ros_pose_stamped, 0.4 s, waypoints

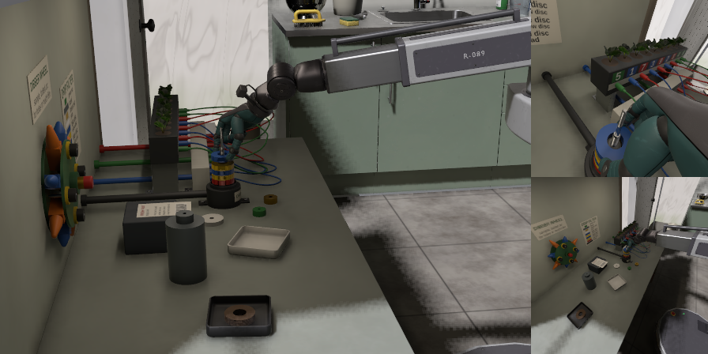R 791 -178 928, 38 22 -90, 46 -89 -2, 26, tips 15 14 122, 15 76 123, 7 32 69, -8 29 64, -17 31 56. Camera 906 1580 1486, -12 -94 -33, -99 13 -2
pose: {position: {x: 0.7910, y: -0.1783, z: 0.9278}, orientation: {x: -0.947, y: -0.230, z: -0.214, w: 0.064}}
gripper: {position: 0.0255}
thumb: {thumb_x: 0.0151, thumb_y: 0.0135, thumb_z: 0.1223}
index: {index_x: 0.0148, index_y: 0.0757, index_z: 0.1229}
middle: {middle_x: 0.0066, middle_y: 0.0324, middle_z: 0.0694}
ring: {ring_x: -0.0082, ring_y: 0.0288, ring_z: 0.0645}
little: {little_x: -0.0172, little_y: 0.0313, little_z: 0.0563}

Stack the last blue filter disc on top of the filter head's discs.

pose: {position: {x: 0.7910, y: -0.1781, z: 0.9173}, orientation: {x: -0.947, y: -0.230, z: -0.214, w: 0.064}}
gripper: {position: 0.0124}
thumb: {thumb_x: 0.0151, thumb_y: 0.0124, thumb_z: 0.1223}
index: {index_x: 0.0148, index_y: 0.0767, index_z: 0.1229}
middle: {middle_x: 0.0066, middle_y: 0.0325, middle_z: 0.0693}
ring: {ring_x: -0.0085, ring_y: 0.0290, ring_z: 0.0639}
little: {little_x: -0.0166, little_y: 0.0314, little_z: 0.0566}
